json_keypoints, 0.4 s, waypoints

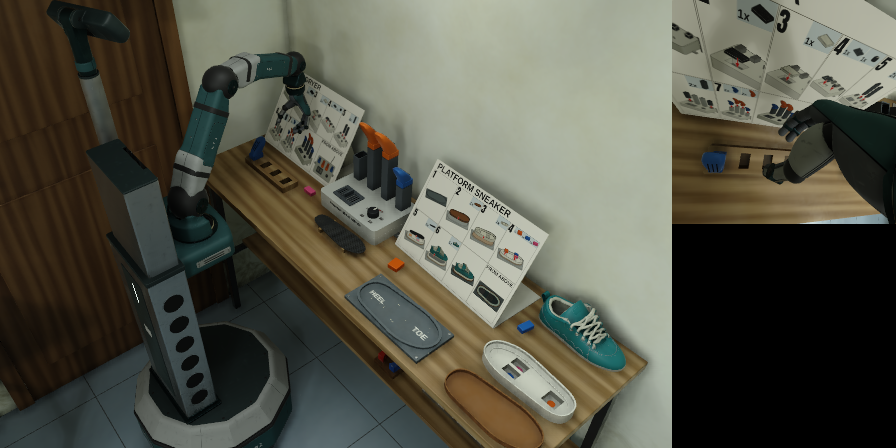R 553 211 181, -51 32 -80, 67 -43 -61, 50, tips 15 14 124, 21 79 126, 4 79 125. Base. Camera -478 -1397 1370, 46 60 -66, 78 -62 -2
{"arm": {"points": [614.5, 172.1, 276.7, 529.3, 225.7, 202.5, 576.5, 195.5, 159.9], "thumb": [15.0, 14.0, 124.3], "index": [21.1, 79.4, 125.8], "middle": [3.9, 79.4, 125.1]}, "base": [0.0, 0.0, 0.000]}

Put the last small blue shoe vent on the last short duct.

{"arm": {"points": [604.3, 307.5, 225.4, 504.0, 304.1, 150.7, 560.4, 306.4, 108.2], "thumb": [15.1, 13.8, 124.5], "index": [21.1, 79.4, 125.9], "middle": [3.8, 79.8, 125.1]}}
